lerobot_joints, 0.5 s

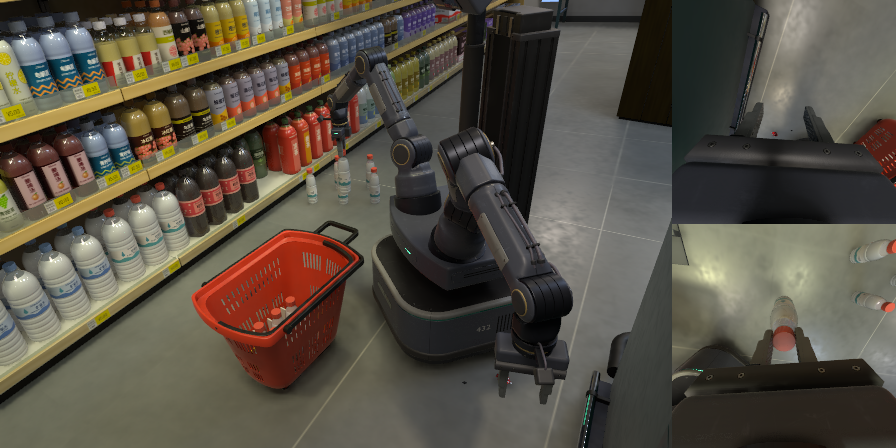R joints 57 21 -19 88 1 53 -42, 195 -645 434, 0 0 -100, -52 -85 0, 30. L joints 36 29 -54 75 22 67 -27, 207 681 482, -1 0 -100, 86 -50 -1, 58. Torso joints 32. Base. Camera 617 1138 1198, -17 -84 -52, -97 25 -8
{"right_j1.pos": 57.0, "right_j2.pos": 20.9, "right_j3.pos": -18.5, "right_j4.pos": 87.7, "right_j5.pos": 0.7, "right_j6.pos": 53.0, "right_j7.pos": -42.0, "right_grip.pos": 27, "left_j1.pos": 35.9, "left_j2.pos": 29.3, "left_j3.pos": -54.1, "left_j4.pos": 74.9, "left_j5.pos": 22.1, "left_j6.pos": 66.9, "left_j7.pos": -27.2, "left_grip.pos": 53, "t1.pos": 31.6, "forward.pos": 0.0, "left.pos": 0.0, "turn_left.pos": 0.0}

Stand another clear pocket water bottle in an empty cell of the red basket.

{"right_j1.pos": 43.1, "right_j2.pos": 6.8, "right_j3.pos": -13.6, "right_j4.pos": 99.5, "right_j5.pos": -11.2, "right_j6.pos": 57.4, "right_j7.pos": -39.8, "right_grip.pos": 22, "left_j1.pos": 36.0, "left_j2.pos": 29.3, "left_j3.pos": -54.0, "left_j4.pos": 74.8, "left_j5.pos": 22.1, "left_j6.pos": 67.0, "left_j7.pos": -27.2, "left_grip.pos": 53, "t1.pos": 31.7, "forward.pos": 0.0, "left.pos": 0.1, "turn_left.pos": 0.0}
